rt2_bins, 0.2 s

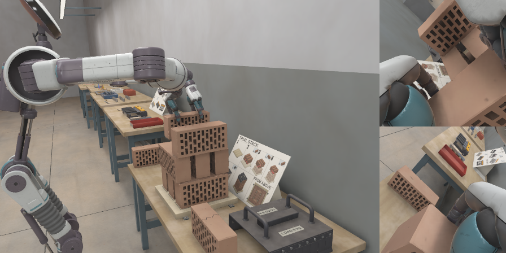R 687 -61 389, 21 -1 -98, 5 100 0, 44, tips 22 15 154, 22 102 155, 9 55 79. L 826 -68 388, 20 -1 -98, 5 100 0, 44, tips 22 -14 153, 22 -101 155, 9 -56 79. Base. Camera 52 -1561 752, 42 87 -25, 89 -44 -5

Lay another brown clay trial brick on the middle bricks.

0 117 98 146 128 128 128 194 128 128 128 128 128 128 128 128 128 117 97 146 128 128 128 193 128 128 128 128 128 128 128 128 128 128 128 128
